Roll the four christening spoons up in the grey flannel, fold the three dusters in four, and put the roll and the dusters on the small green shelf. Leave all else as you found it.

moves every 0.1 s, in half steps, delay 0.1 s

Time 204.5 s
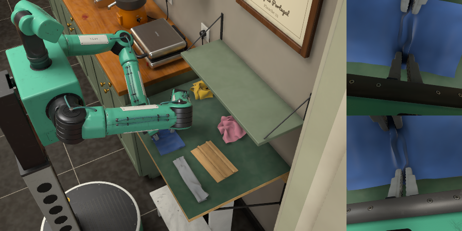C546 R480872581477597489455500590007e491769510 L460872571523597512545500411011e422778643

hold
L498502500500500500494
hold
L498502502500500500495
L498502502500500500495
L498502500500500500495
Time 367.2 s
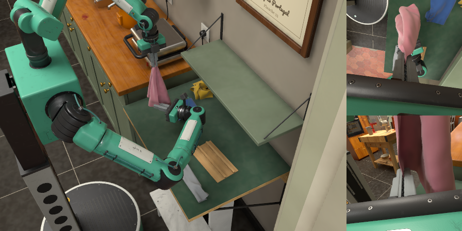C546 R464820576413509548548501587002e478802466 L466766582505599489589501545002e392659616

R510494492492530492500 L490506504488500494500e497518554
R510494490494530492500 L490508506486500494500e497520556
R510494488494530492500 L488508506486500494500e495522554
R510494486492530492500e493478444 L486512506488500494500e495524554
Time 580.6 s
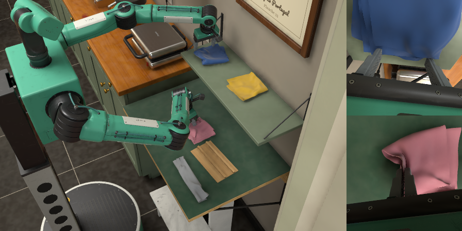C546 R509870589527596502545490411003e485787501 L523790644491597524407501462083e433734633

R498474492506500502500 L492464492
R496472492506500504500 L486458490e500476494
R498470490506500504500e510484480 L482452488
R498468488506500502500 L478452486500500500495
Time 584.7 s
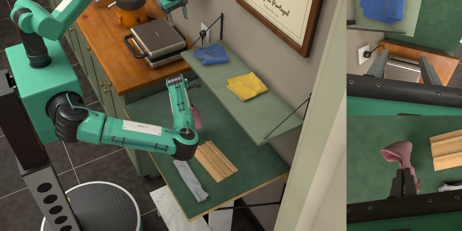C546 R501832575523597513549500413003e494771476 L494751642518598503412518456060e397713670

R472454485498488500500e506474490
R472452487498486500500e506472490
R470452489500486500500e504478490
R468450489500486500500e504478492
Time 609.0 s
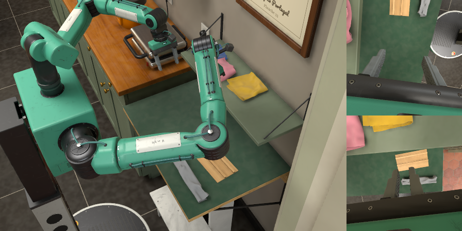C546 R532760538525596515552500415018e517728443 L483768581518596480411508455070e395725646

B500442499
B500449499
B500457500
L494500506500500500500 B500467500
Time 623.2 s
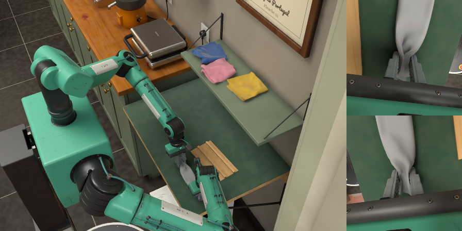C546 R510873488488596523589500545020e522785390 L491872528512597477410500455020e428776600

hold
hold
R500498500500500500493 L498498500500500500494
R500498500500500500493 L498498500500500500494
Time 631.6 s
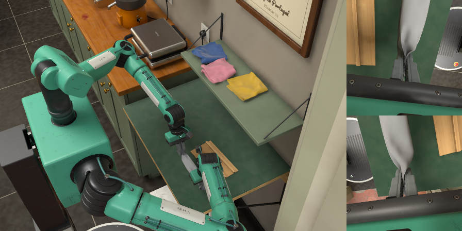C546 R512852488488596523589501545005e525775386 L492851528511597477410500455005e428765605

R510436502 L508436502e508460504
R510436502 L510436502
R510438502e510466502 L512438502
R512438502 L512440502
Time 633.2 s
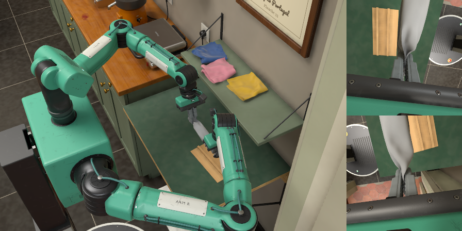C546 R526801492488596524589500545005e531751387 L507801532511597477411500455005e431739606

R524444509 L526444509
R526450509 L524450509
R528452509 L526454511
R528458511 L530456511e514480488
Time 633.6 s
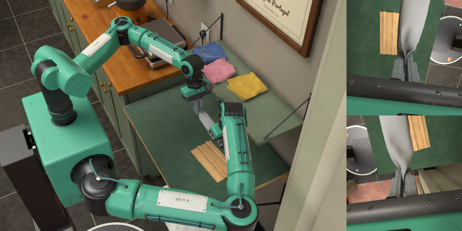C546 R532790494488596524589500545005e532746389 L513789534511597477411500455005e433735604

R530464513 L532464511e516482486
R532470513 L532470513e516486486
R536476517 L536476515
R542480519 L542480519
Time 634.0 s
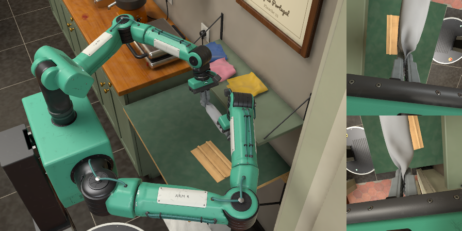C546 R540782497488596524589500545005e533743393 L520782537511597477411500455005e436731601

R548482523 L550482523
R551484525 L551484525
R553486527 L555486525500500498500
R553488525e503486548 L553488525e535502471
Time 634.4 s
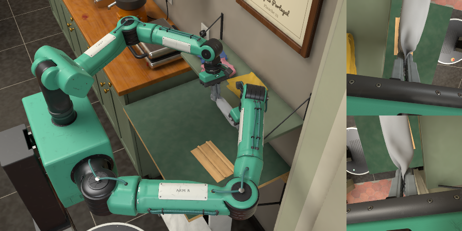C546 R551779502488596524589500545005e533741400 L532779542511597477410500455005e442730597

R550490523 L548492523e533500471
R544492521 L544492521e531502471
R536498519 L538496519e531504471
R532500517 L532500517e529504473
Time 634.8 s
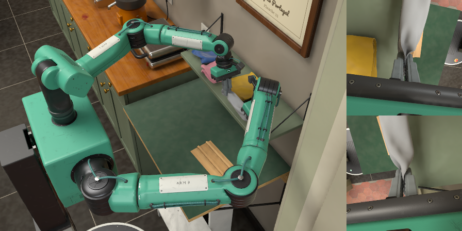C546 R562778507488596524589500545005e534739409 L543778547511597477410500455005e448730591

R528502517 L530502517
R526504515 L526504515
R524508513 L524506513
R522510510 L522510510
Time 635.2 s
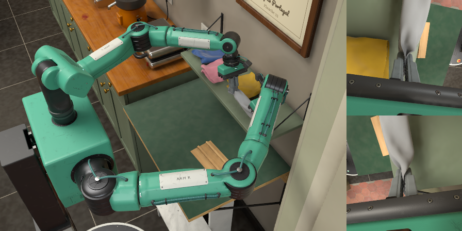C546 R569779511488596524589500545005e534739415 L550779551511597477410500455005e452731587

R518512510 L518512510
R516512508 L514514508
R508508504 L506508504
hold
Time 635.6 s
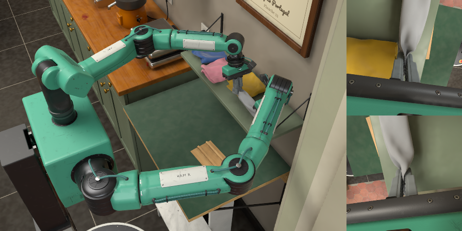C546 R574782513488596524589500545005e533740420 L554782553511597477410500455005e456733583

L496496498
hold
hold
L498498500
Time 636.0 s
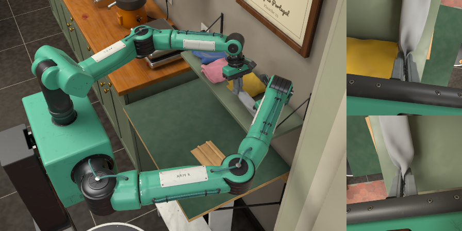C546 R574782513488596524589500545005e533741420 L554782553512597477411500455005e456734583

R498502500 L500502502
R500508502 L502508502
R502512504 L502512502
R502512502 L500514502
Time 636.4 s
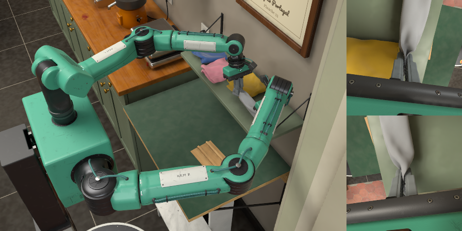C546 R574784514488596524589500545005e533741421 L555784553511597477411500455005e456734583

R498512500 L498512500
R494510500 L494510498
R492506498 L492508498
R490506496 L490506498
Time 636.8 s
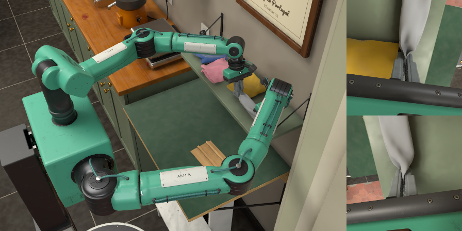C546 R574787514488596524589500545005e533743421 L555787553511597477411500455005e456736583

R488506494 L488506496
R488506494 L488506494
R488504494 L488504496
R490504496 L488504496e500502500
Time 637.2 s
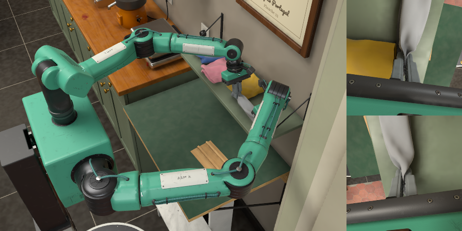C546 R572789513489596524589500545005e533744419 L553788552511597477411500455005e455737584

R490504496 L488504496e500502500
R488504496 L490504496e502504498
R490504494 L490504496e500502498
R492504496e500502504 L490504496
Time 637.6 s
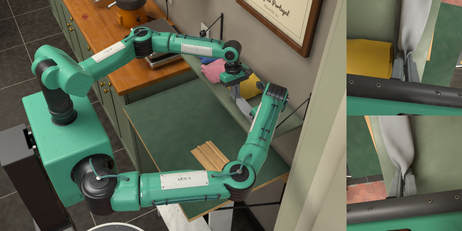C546 R571790512489596524589500545005e533745417 L552790552512597477410500455005e454737586

R494502498e500496506 L494502498
R494500498 L494502498
R494502498 L494504498
R496502500
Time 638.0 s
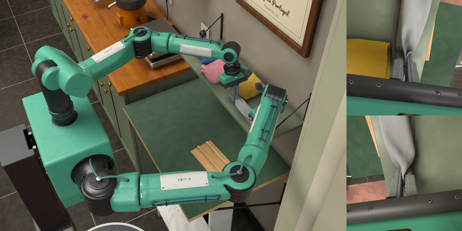C546 R570791512489596524589500545005e534745416 L551791551512597477411500455005e453737586

L496500500
hold
hold
hold
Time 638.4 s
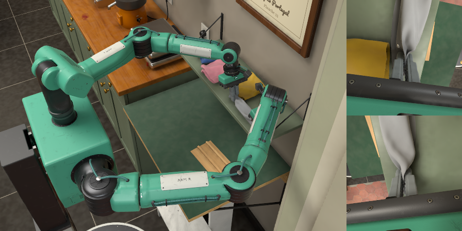C546 R570791512488596524589500545005e534745416 L551791551512597477411500455005e453737587

hold
hold
hold
hold
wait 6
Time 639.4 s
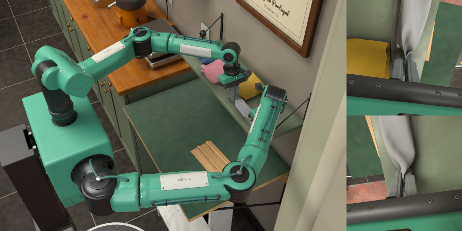C546 R570791512488596524589500545005e534745416 L551791551512597477411500455005e453737587

hold
hold
hold
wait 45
R498500498498500500503 L496500500500500500503
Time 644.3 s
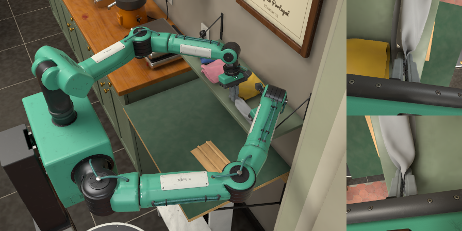C546 R570791512488596524589500545005e534745416 L551791551512597477411500455005e453737587

hold
R496498500500500500505 L496498500500500500506
hold
hold
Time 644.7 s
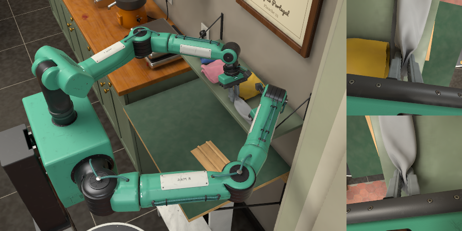C546 R570792512488597523589500545012e533745416 L550792551511597477411500455012e453737587

hold
hold
hold
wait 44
R498498500500500500506 L498498500500500500506
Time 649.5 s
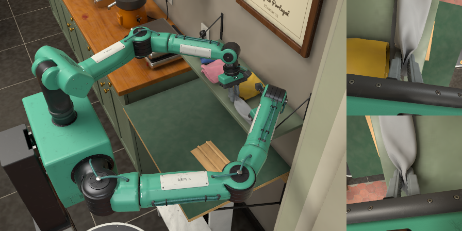C546 R570792512488597523589500545012e533745416 L550791551511597477411500455012e453737587

hold
hold
hold
hold
hold
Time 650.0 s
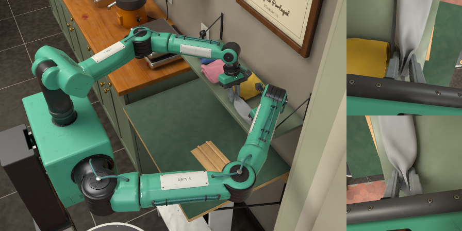C546 R570792512488597523589500545018e533745417 L551792551511597477411500455018e453737587

hold
hold
hold
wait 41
R496498498500500500507 L496498498500500500506
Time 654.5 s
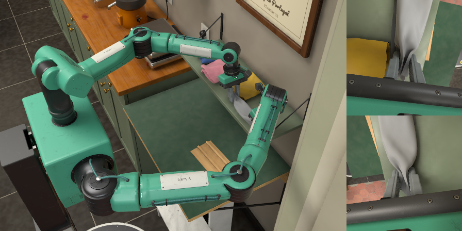C546 R570792512488597523589500545018e533745417 L551792551511597477411500455018e453737587

hold
hold
R498496500
R498496500500500500507 L498496500500500500507
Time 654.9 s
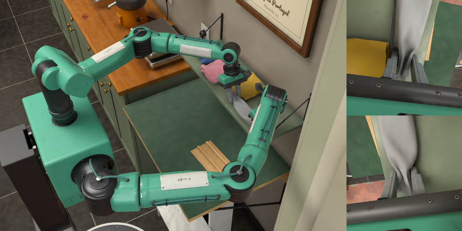C546 R570792512488597523589500545025e533745416 L550792551511597477411500455024e453737587

hold
hold
hold
R496498498500500500506 L496498500500500498507
hold
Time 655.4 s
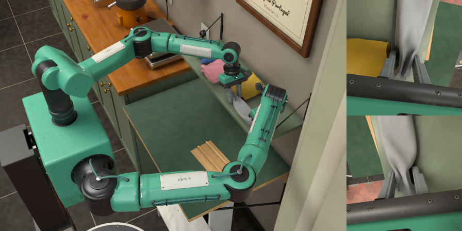C546 R570791512488597523589500545032e533745417 L551791551511597477411500455031e453737587

R498498500
R498498500 L498498498
hold
hold
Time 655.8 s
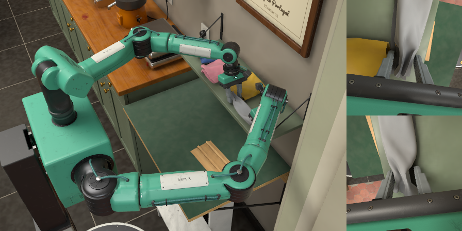C546 R570791512488597523589501545038e533745417 L550791551512597477411500455038e453737587

R498496498 L496496500
R498492498 L496494500
R498488498500500500503 L496488502
R498484498 L496482502
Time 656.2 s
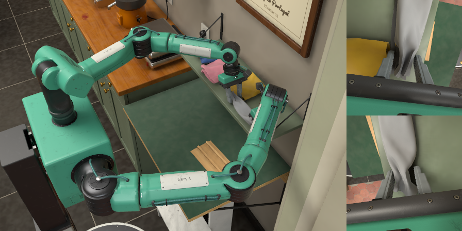C546 R570791512488597523589501545038e533745417 L550791551512597477411500455038e453737587

R498480496 L496478502500500500503
R498476496 L496476502
R498472494500500498507 L494474504500500500507
R500468494 L494470504
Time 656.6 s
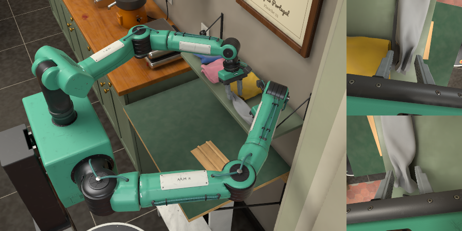C546 R570786511488597523589501545048e534743416 L550786552512597477411500455048e453735587

R500464494500500500506 L492466506500500500506
R500460492 L492460508
R500454490500500500506 L492454508500500500506
R498450490 L490450508e500474496
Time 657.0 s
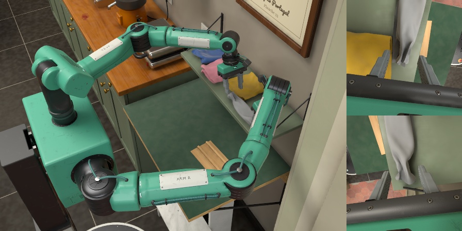C546 R571779509488597523589500545060e534740416 L549779554512597477411500455060e452732588

R498458492 L490458508
hold
R498494498 L498496500
hold
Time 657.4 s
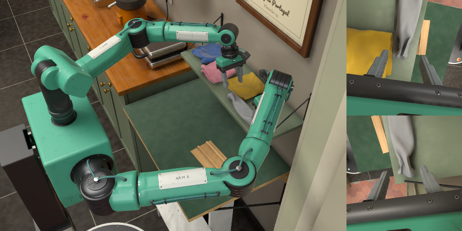C546 R571772508488597523589500545060e533736415 L548772555512597477411500455060e451728588

hold
R486486490502508500508 L478484500500492500508
R474472479502514500515 L460472499500486500515
R469468473500516500500e499486466 L454468499500484498500
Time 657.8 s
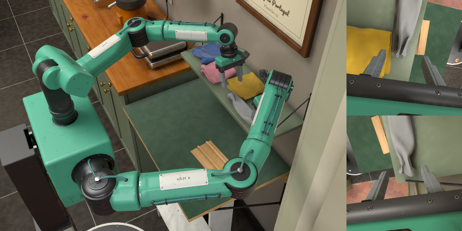C546 R570771507489596524591500541073e533736414 L546770555512597477412500452075e449727590

R467472473500516500508e499484468 L454472499498484500508
R469476475502516500500 L454476503498484500500
R471482475502518502505 L456482503498484500505
R471486475502520502500 L454488501498482500500
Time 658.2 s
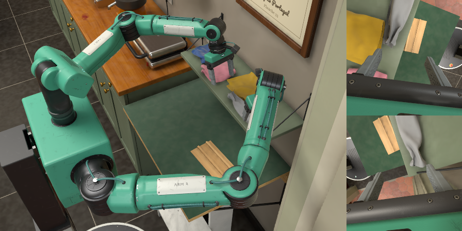C546 R563765501492596526596500529088e533733404 L536765555516596479419501441088e441724597

R469488475502522500505 L452488501498480500505e459490527
R465490473502526500500 L450490503498478498500
R463492473502528500504 L448492503498476498504
R465492473504528500500 L448494503498476498500
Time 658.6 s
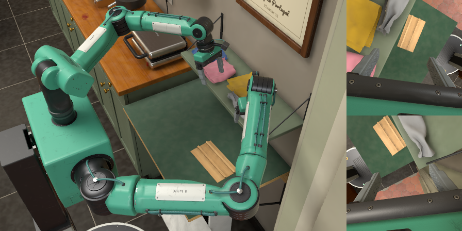C546 R556763496497596529599500511097e532732395 L526763556521596480430501429097e431722603

R465494473504528500505 L450492505498476498504
R465494473504528500500 L448494505498478498500
R465494471502528500504 L446494505498478498505
R463494471502528500500 L446494505498476498500e454494519
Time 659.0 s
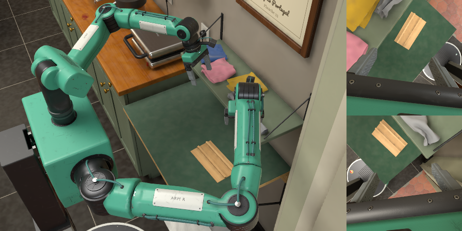C546 R549762490504595532599499489106e530733385 L515762557526595483444501417106e420722609

R461496471504528500504 L444496505498476498504e452496519
R459498471504528500500 L442496507498478498500e452498517
R461498473502526500500 L446498507498480498500
R476498483500516500500e494490486 L466498503498486500500
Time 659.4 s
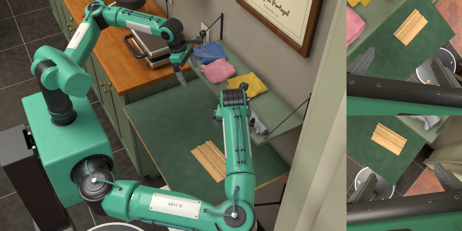C546 R540761484511594532595500467110e528732377 L503761558531594487460501408110e409721614

Re498492496
L500500500
hold
hold
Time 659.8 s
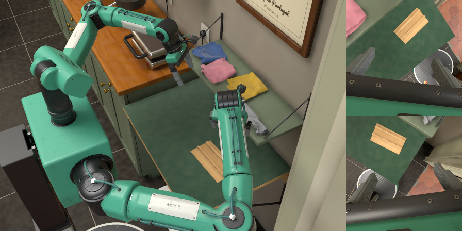C546 R539761483513594532593500463110e527730375 L500761559532594488464500407110e405721615

hold
R492496498
L496496498
R496498498
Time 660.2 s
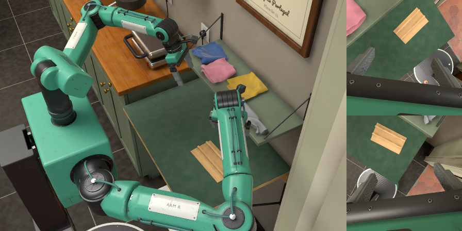C546 R538761483513594532593500463110e527730375 L500761559532594488464500407110e405721615

hold
R498498498
hold
hold
